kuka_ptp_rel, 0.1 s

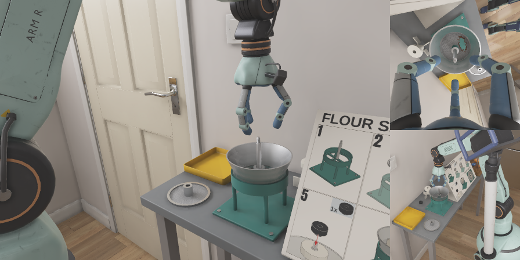R joints -2 13 100 0 58 -131, 460 19 230, 1 0 -100, -69 72 0, 64, tips 0 -40 147, 35 20 147, -34 20 146. Torso joints 268. Base. Camera 3 -443 457, 50 80 -34, 83 -56 -9

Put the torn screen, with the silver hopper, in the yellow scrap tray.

PTP_REL {A1 0.00, A2 0.74, A3 0.79, A4 -0.01, A5 -1.54, A6 0.02}
GRIP(42.5)
SET_thumb({thumb_x 0.0, thumb_y 1.6, thumb_z 0.0})
SET_index({index_x -1.4, index_y -1.2, index_z 0.0})
SET_middle({middle_x 1.4, middle_y -0.7, middle_z 0.0})
